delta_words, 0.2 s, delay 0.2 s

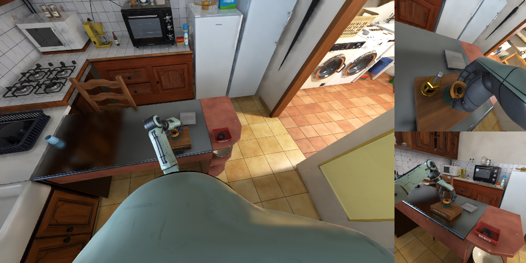R -165 750 519, 0 100 0, 58 0 81, 52, tips 19 20 148, 27 90 150, 5 93 150, -16 86 146. Camera 852, 0 82 57, 100 0 0

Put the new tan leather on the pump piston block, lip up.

R down 9 close 15t501508499i500496499m500497499
